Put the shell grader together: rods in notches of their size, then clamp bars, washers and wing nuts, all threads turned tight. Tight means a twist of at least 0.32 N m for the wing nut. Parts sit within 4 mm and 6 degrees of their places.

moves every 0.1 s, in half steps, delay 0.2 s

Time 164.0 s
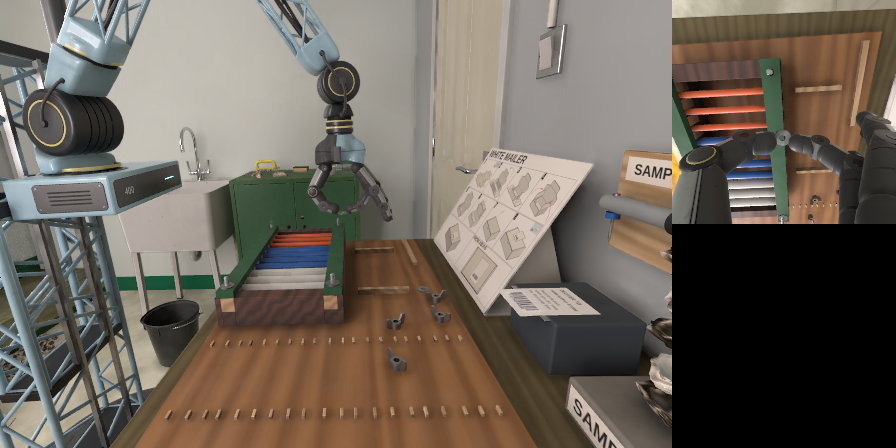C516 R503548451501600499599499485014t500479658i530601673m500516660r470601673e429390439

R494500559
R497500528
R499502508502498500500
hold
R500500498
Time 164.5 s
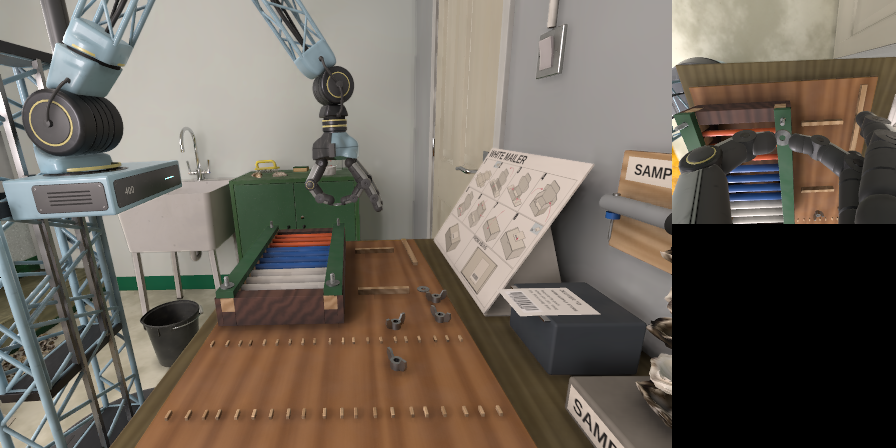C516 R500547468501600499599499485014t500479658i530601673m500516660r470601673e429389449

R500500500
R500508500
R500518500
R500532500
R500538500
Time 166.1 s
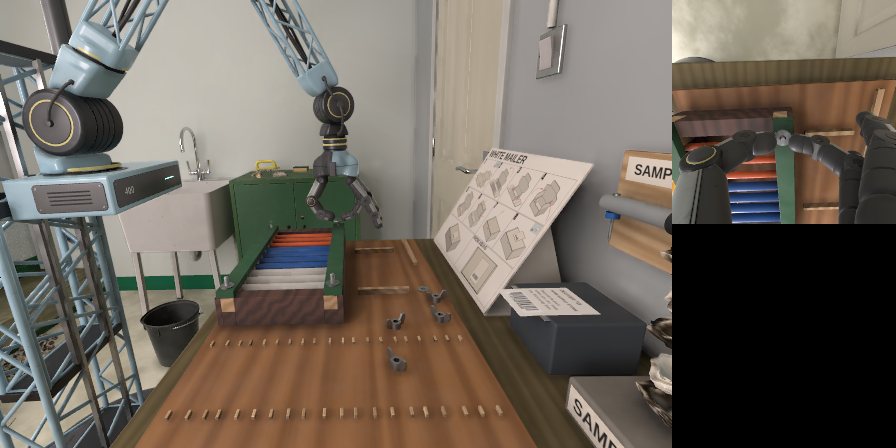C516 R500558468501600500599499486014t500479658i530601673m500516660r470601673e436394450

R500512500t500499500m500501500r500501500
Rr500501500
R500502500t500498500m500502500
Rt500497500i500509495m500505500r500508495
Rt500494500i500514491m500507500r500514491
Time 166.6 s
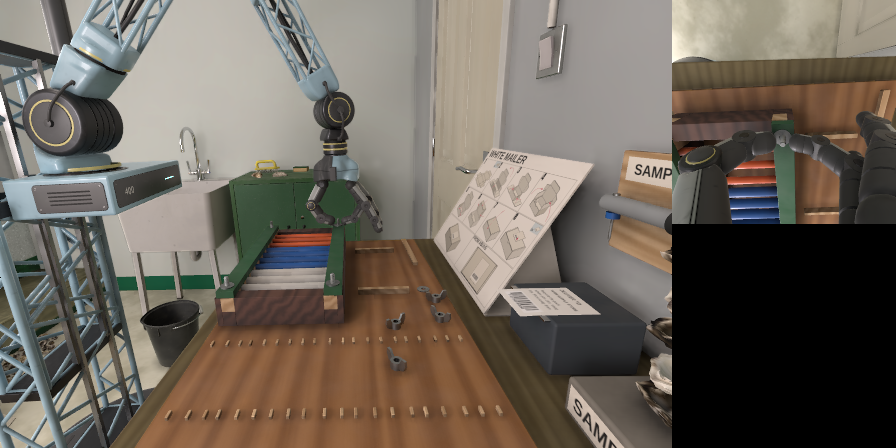C516 R500561468501600500599499486015t500478658i530601673m500516660r470602673e438396450

Rt500496500i500516490r500515490
Rt500498500i500513491r500514490
Ri500510492r500510492
Ri500506495
Rr500503497
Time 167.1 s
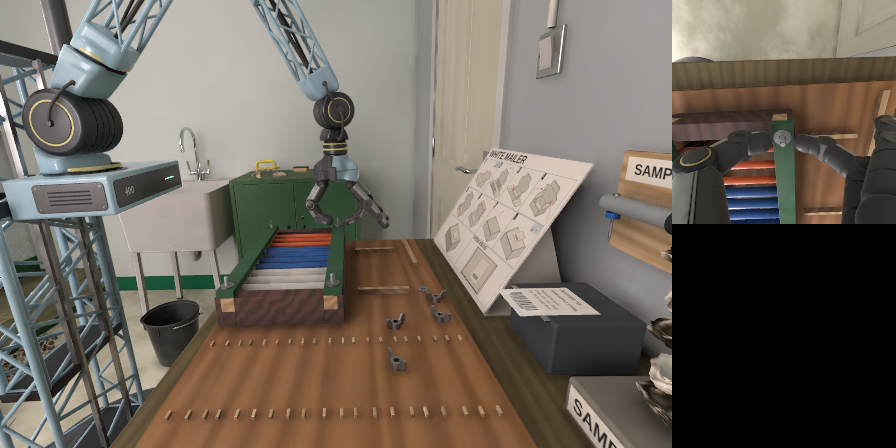C516 R500561468501600500599499486026t500474658i530619662m500523661r470619662e438396450

R500494498i500502498r500502498
R500488498
R502474496500508500500e487488491
R505464491500518500500e479484492
R512464481500534500500
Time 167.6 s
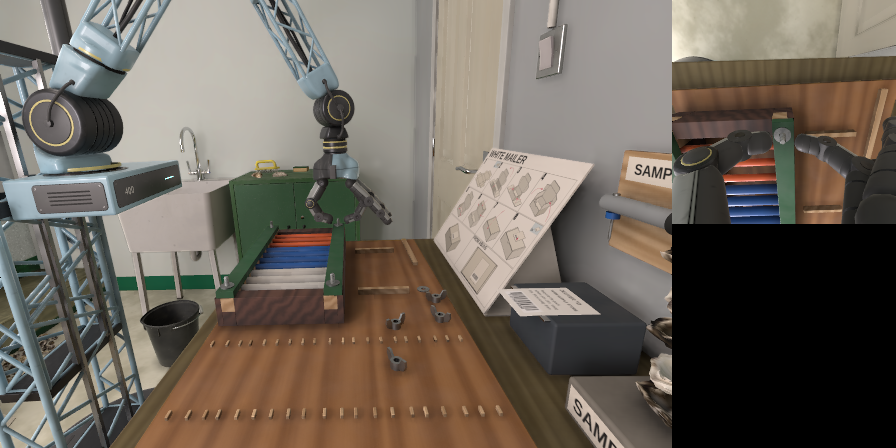C516 R500559468501600500599499486027t500473658i530624657m500524661r470624657e437395450

R517472468500550502500m500501500
R527482455500564502500
R534492442500568500500
R541502429500570500500
R544508423500570500500
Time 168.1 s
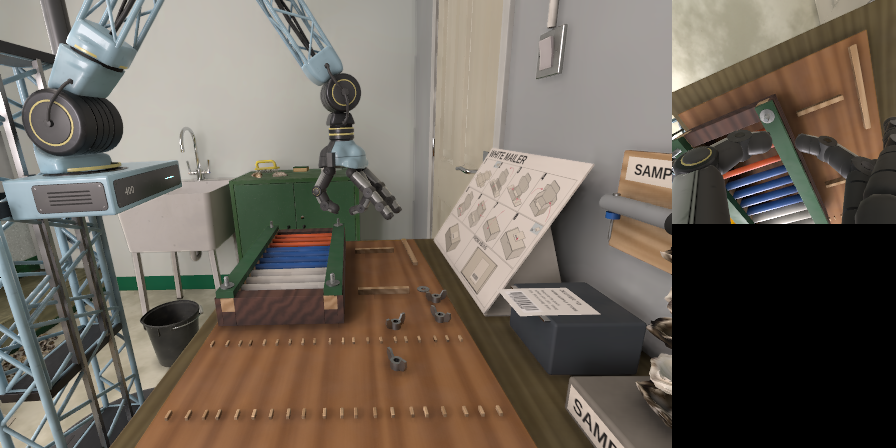C516 R505552460501600500585500448027t500473658i530624657m500524661r470624657e433393449

R549514414500570500500
R551520412498570498500
R553522408498570498500
R553524408498570500500
R552526406500570500500
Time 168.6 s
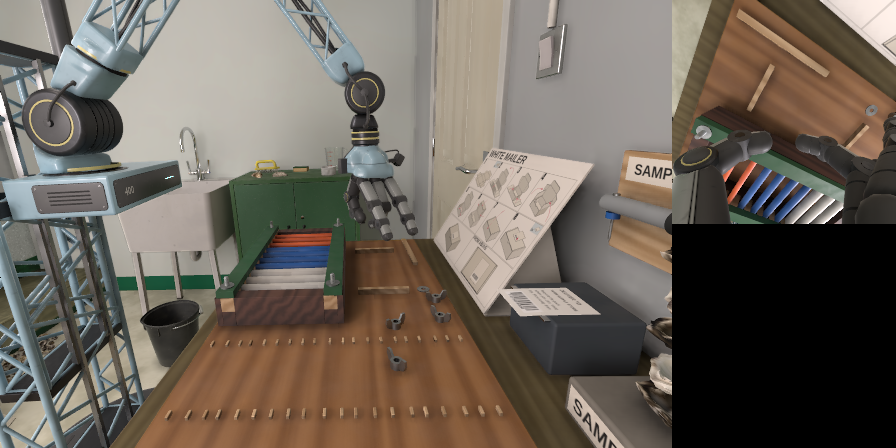C516 R517555440501600500538500407028t500473658i530624657m500524661r470624657e440398447

R551528410500570498500
R549528414498570498500e542548481
R546524421498568498500
R543522427498564498500
R537520436500556498500
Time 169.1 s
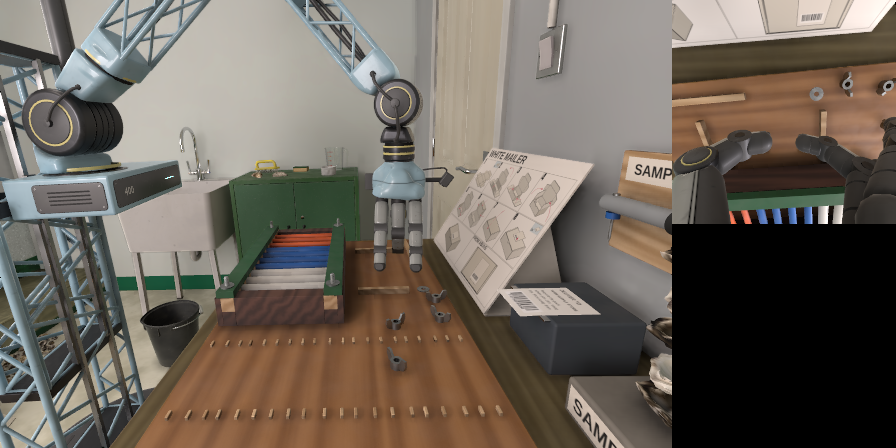C516 R531561417500600500476500403028t500473658i530624657m500525661r470624657e452410443

R527516453500538500500
R518512466500522500500
R508504483
R503500494498502498500
hold
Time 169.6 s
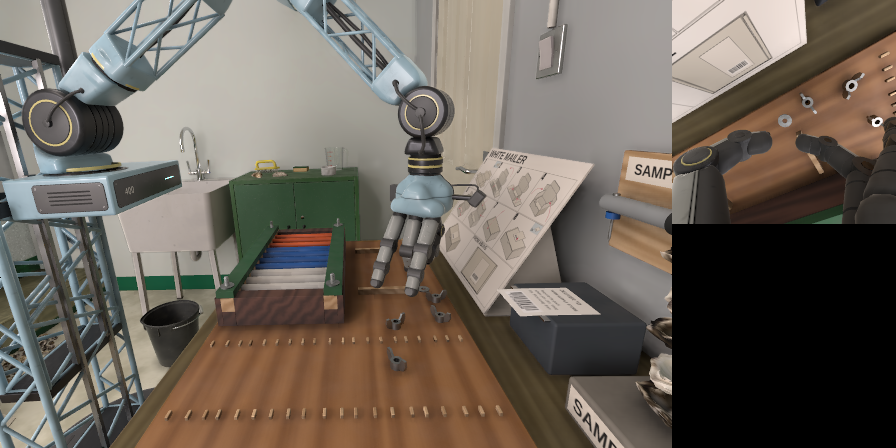C516 R539566404500600500442500419028t500474658i530624657m500525661r470624657e460420440

hold
R500516500
R500532500
R500548500
R500550500
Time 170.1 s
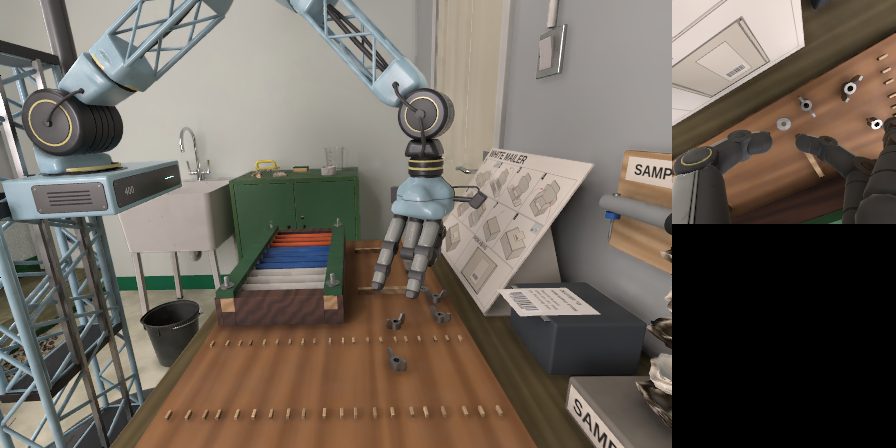C516 R539567404501600499442500418028t500474658i530624657m500525661r470624657e460421440

R498540498
R500524500
R500510500
hold
Rt500502500m500498500
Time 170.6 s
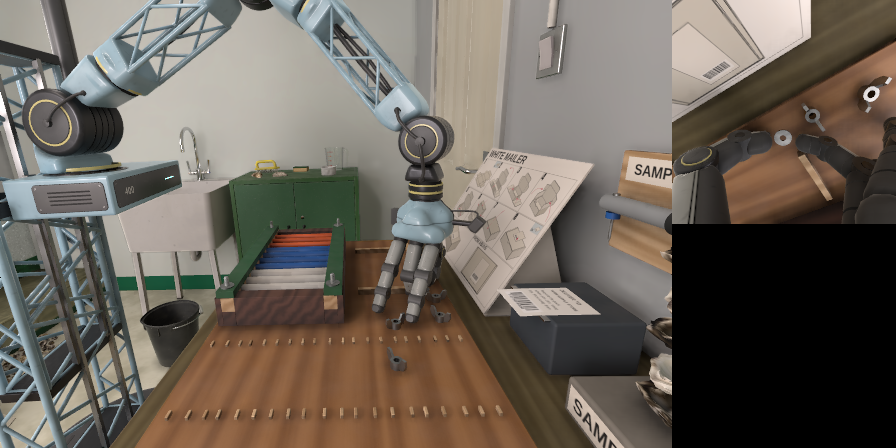C516 R539577403501600499442500418028t500474658i530624657m500524660r470624657e464427439

Rt500505500m500495500
hold
Rt500504500m500495500
Rt500503500m500495500
Rt500503500m500495500
Rt500503500m500495500
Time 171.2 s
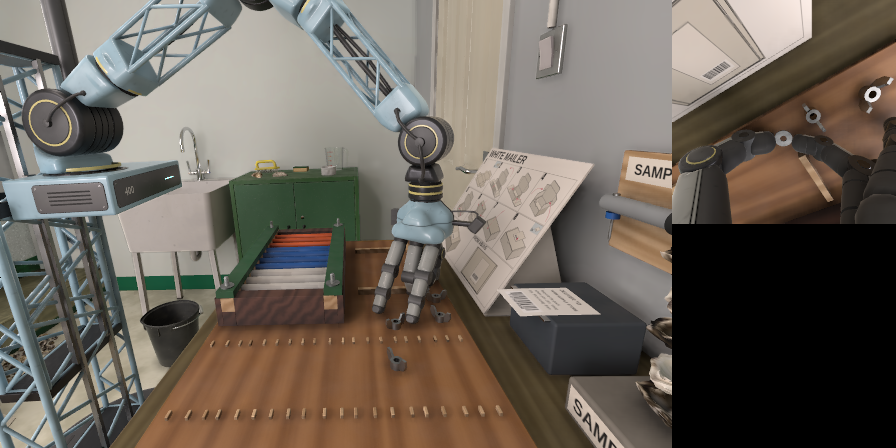C516 R539577404501600499442500418017t500478658i530624657m500519660r470624657e464427439

Rt500500499i500500501m500498499
Rt500502498i500496504m500495497r500494505
Ri500493506r500493506
Rt500503499i500493506m500495498r500492506
Ri500492506r500492506
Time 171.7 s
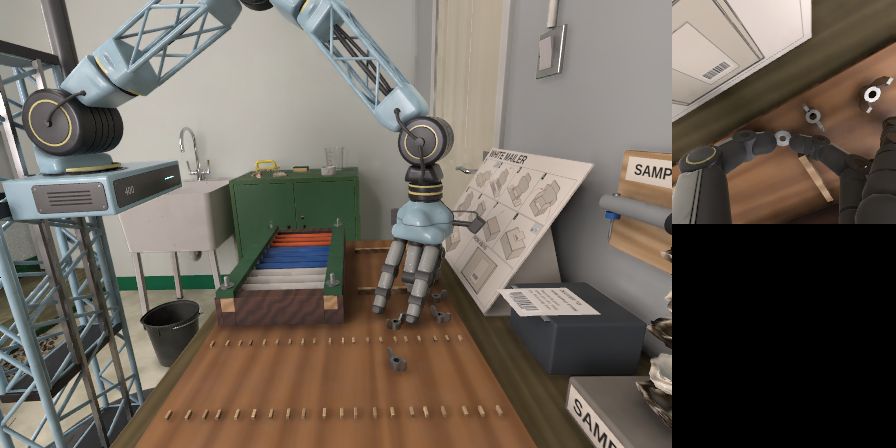C516 R539577403501600499442500418014t500479658i530623659m500516660r470622659e464427439

Ri500492506r500492506
R500502502
Ri500492506r500492506
R500502502
R500496500i500492505r500492505
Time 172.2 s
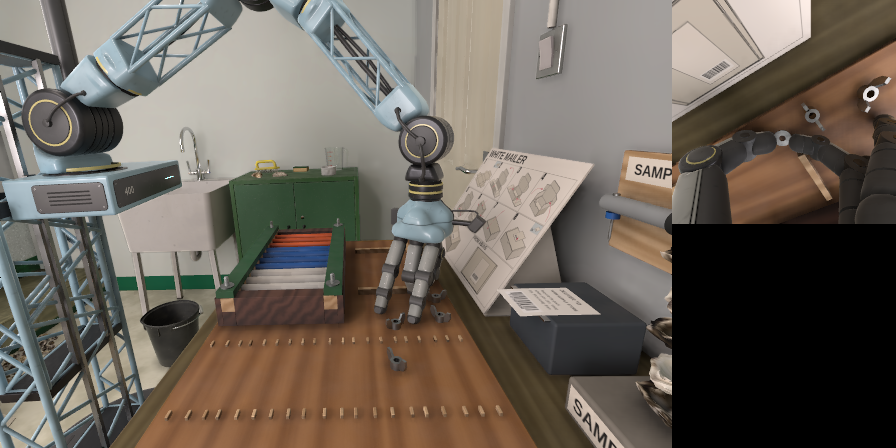C516 R539577403500600498442499418014t500479658i530616664m500516660r470616664e464427440

R500488502i500492505r500492505
R496468504i500492505r500492505
R487446509502496498500i500492505r500492505
R468428523502488500500i500493504r500492504
R448422544502482500500
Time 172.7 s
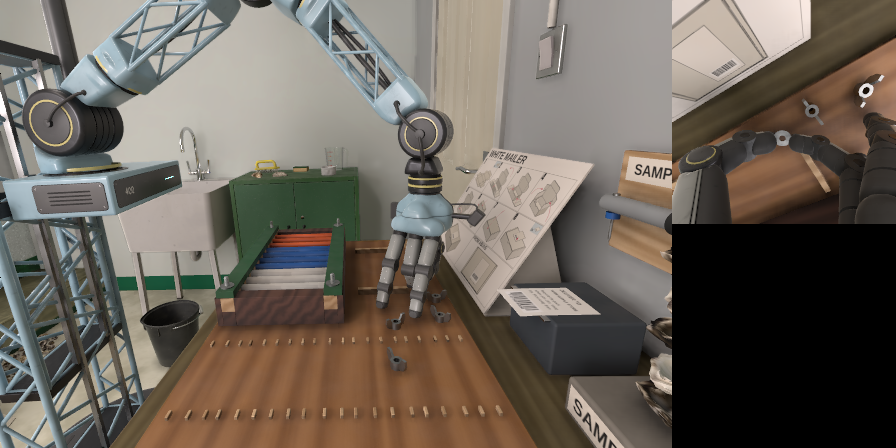C516 R539572404501600499442499418014t500479658i530607670m500516660r470607670e463425441

R426432562500480500500
R411442574500480500500i500498501r500499501
R404454581500480502500
R402462583500482502500
R398472583500482502500
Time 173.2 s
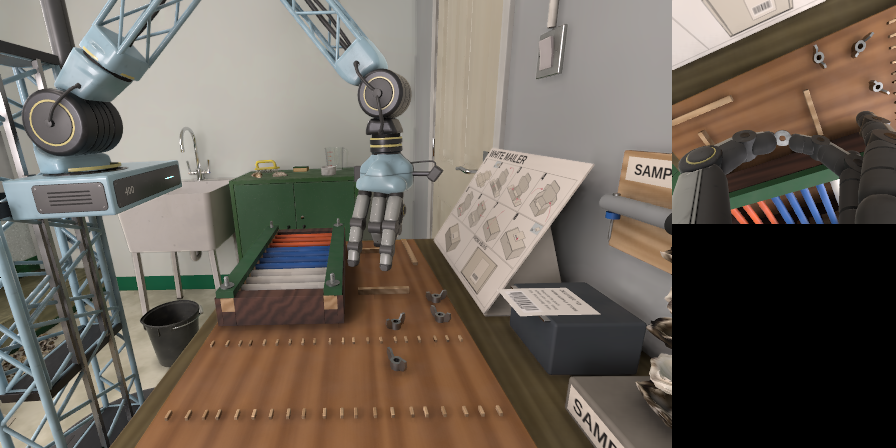C516 R522556418502600499456500410014t500479658i530601673m500516660r470600673e448406447

R396476585500482502500e426442526
R396480585500482502500
R398482583500484502500
R399486587502484502500
R397490587502482504500
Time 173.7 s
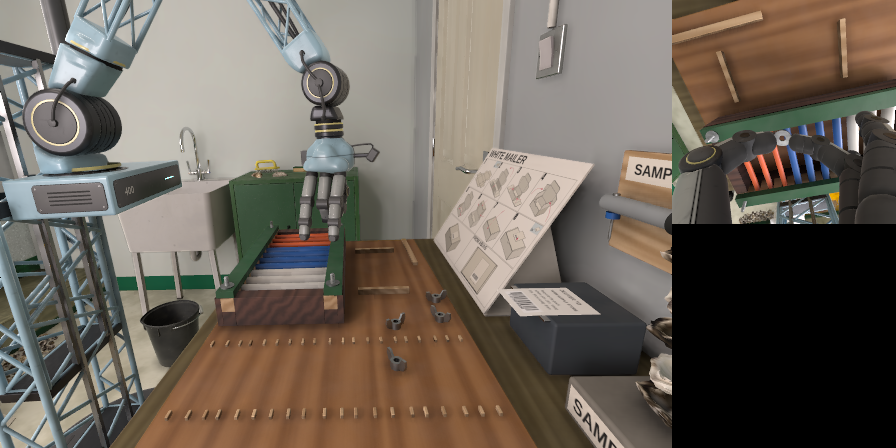C516 R495549438502600499471500404014t500479658i530601674m500516660r470600674e428389454

R396492585500482504500
R398494583500482502500
R404498581500482502500
R415502569500484502500
R437504551500488502500
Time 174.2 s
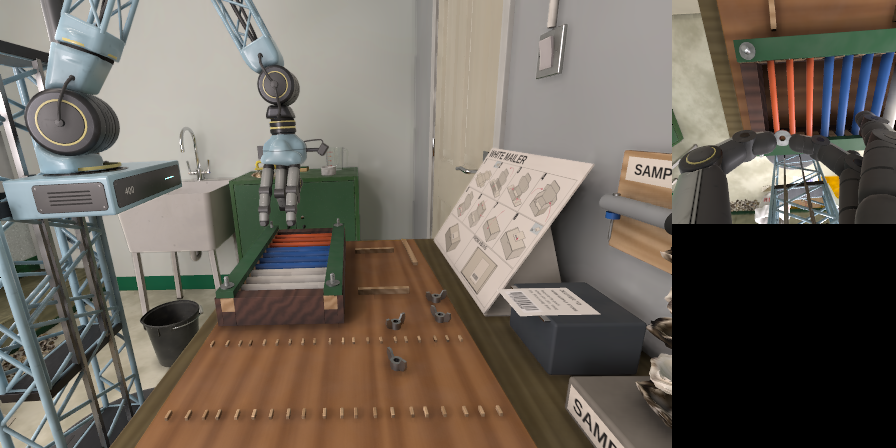C516 R468547460502600500486500401014t500479658i530600674m500516660r470600674e410379462

R461502532
R483502514502498502500
hold
R500500500
hold
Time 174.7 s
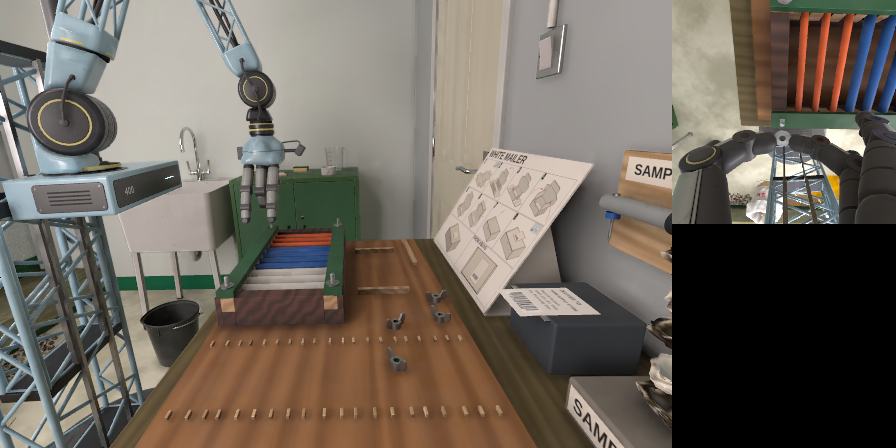C516 R456548470501600500493500400014t500479658i530600674m500516660r470600674e402376465

hold
hold
R502512500
R500524500
R500536500
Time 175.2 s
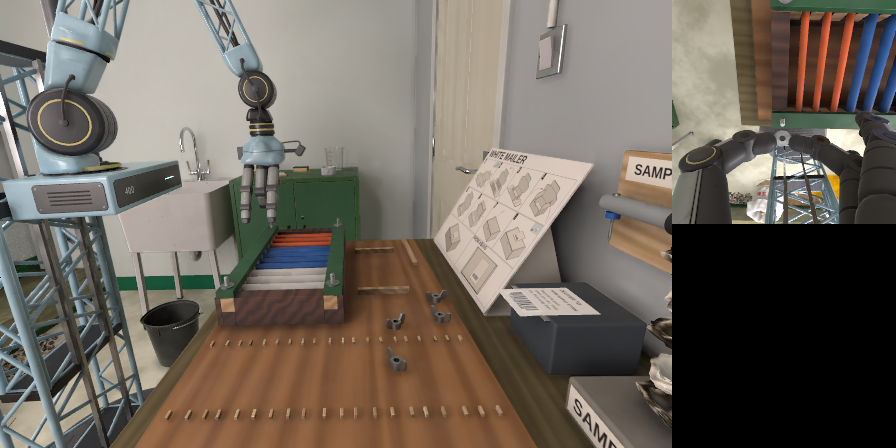C516 R456548470501600500493500400014t500479658i530600674m500516660r470600674e402376465

R500538500
R500534500
R500526502
R500516500
R500510500
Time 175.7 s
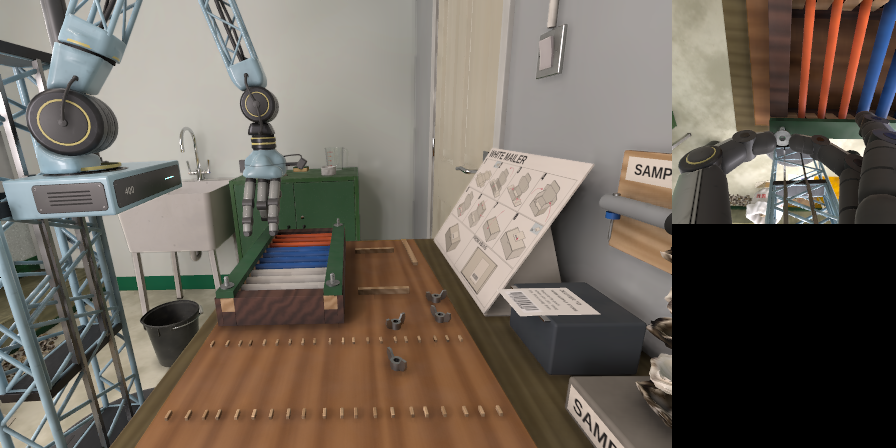C516 R457556470500600500493500400014t500479658i530600674m500516660r470600674e411380467

hold
hold
hold
R498504500
R500510500m500497499
R500514500t500501500m500499500
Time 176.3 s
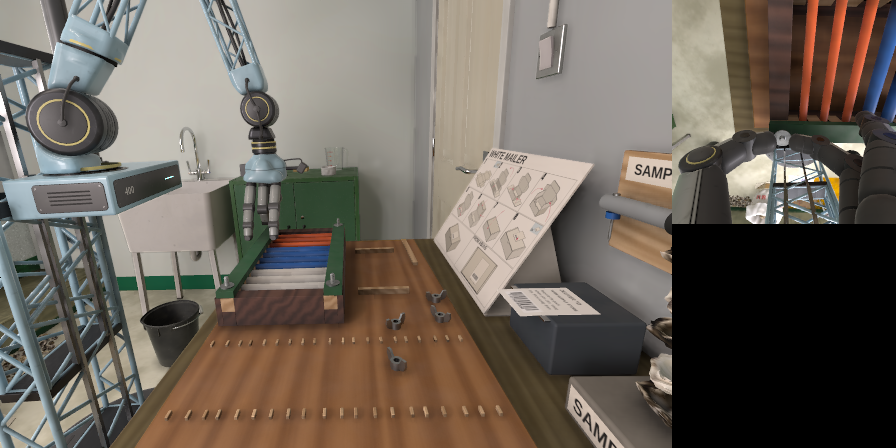C516 R456558470501600500493500400014t500479658i530600674m500516660r470600674e414382467

R500512500t500499500m500501500
R500508500
Rt500498500m500501500
Rt500496500i500511494m500505500r500511494
Rt500494500i500516490m500508500r500516490
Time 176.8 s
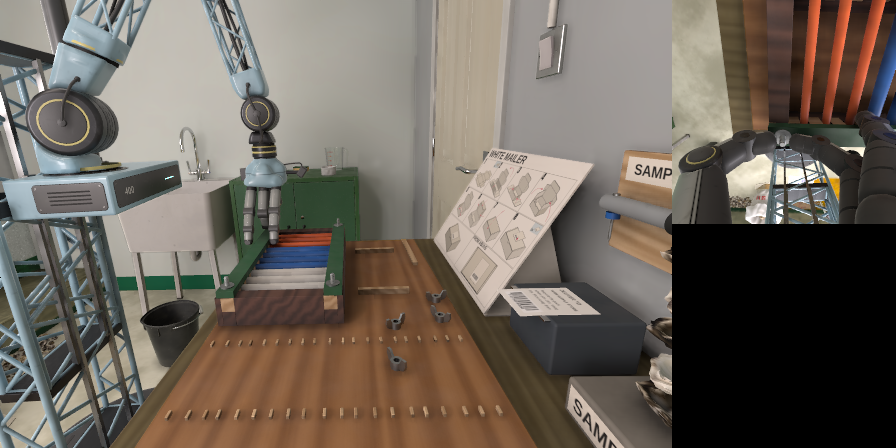C516 R456561470501600500493500400015t500479658i530600674m500516660r470600674e417383468

Rt500496500i500516489r500516489
Ri500513490m500504500r500514490
Ri500509493r500510492
Ri500506495
Rr500503497
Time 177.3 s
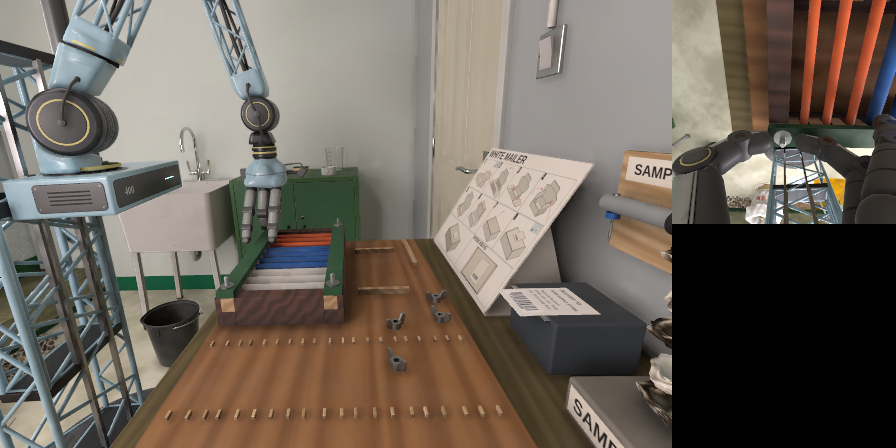C516 R457561470501600500493500400027t500474658i530618662m500524660r470618663e417383468

R500494498
R500488498i500501499
R502472498500498500500i500501499
R504452496500496500500
R516438476500486500500r500501500
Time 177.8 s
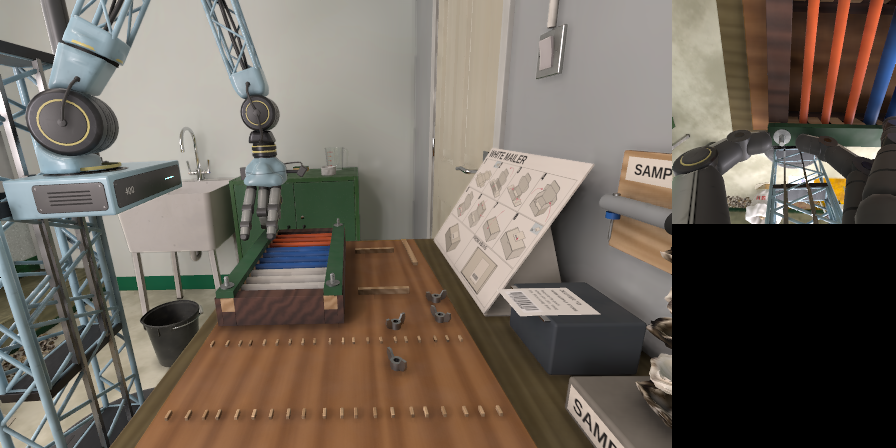C516 R457560470501600500493500400028t500473658i530624658m500524660r470624657e416383467

R529434451500476500500
R546448427500468500500
R557466411500464500500
R564484399500464500500
R569496390500466500500
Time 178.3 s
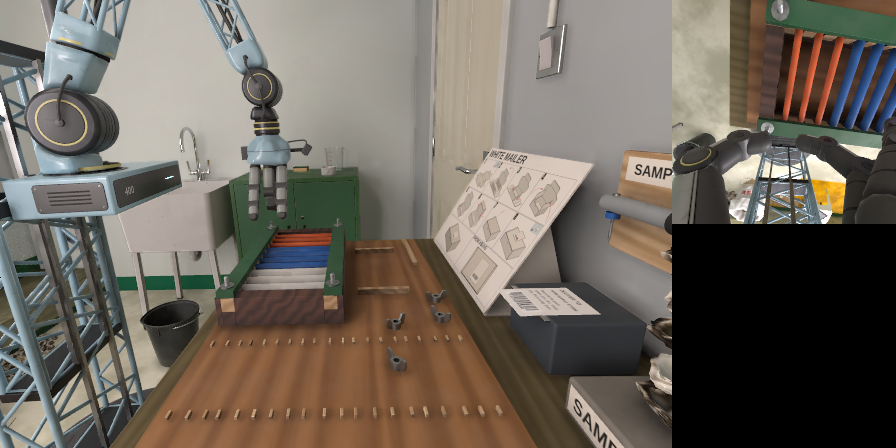C516 R462546461501600500508500400028t500473658i530625657m500524660r470625657e404377460

R571506388498468500500
R571514388498470500500e558530438
R571520388498470500500
R572522386500472498500
R571526388500472498500
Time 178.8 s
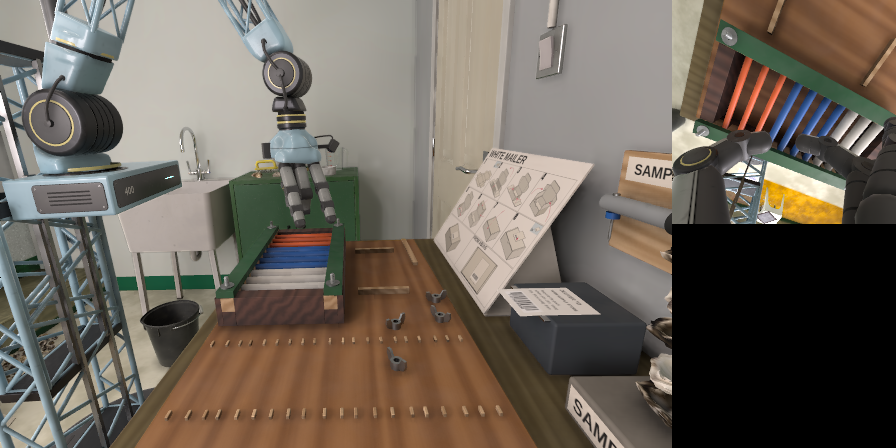C516 R480545434500600500538500407028t500473658i530625657m500524660r470625657e415381446

R569530390500474498500
R569534392498472498500
R569534390498472498500
R569536392500470498500
R569540392500468498500
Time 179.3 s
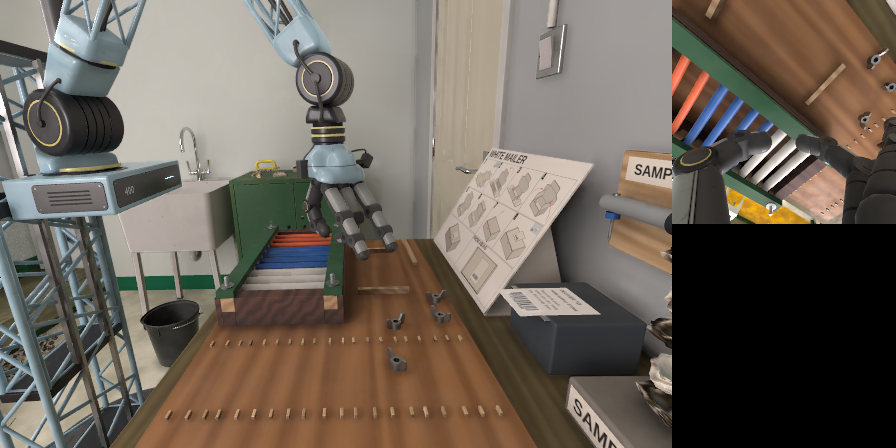C516 R497551408500600500558500418028t500473658i530625657m500524660r470625657e430393428

R565544396500470498500
R561542407498474498500
R546536427498480498500
R531524452
R518514476500496498500
